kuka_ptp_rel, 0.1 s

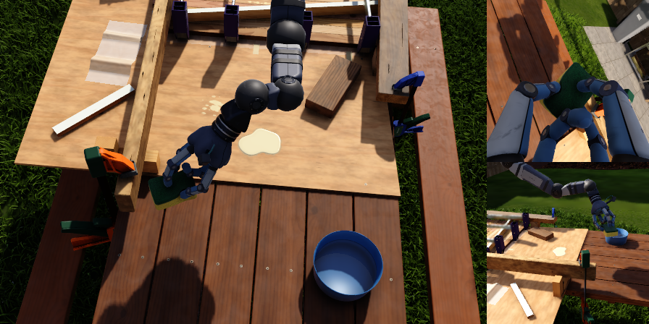R joints -2 52 60 75 -53 71, 617 -190 289, 46 -56 -68, -84 -53 -13, 42, tips 0 -28 148, 31 0 147, 0 29 149, 21 0 94. Torso joints 430. Base. Camera 1250 -21 1381, -54 -3 -84, -9 100 2

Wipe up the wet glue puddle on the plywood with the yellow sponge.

GRIP(26.8)
SET_base({forward 0.0, left 3.3, turn_left 0.00})
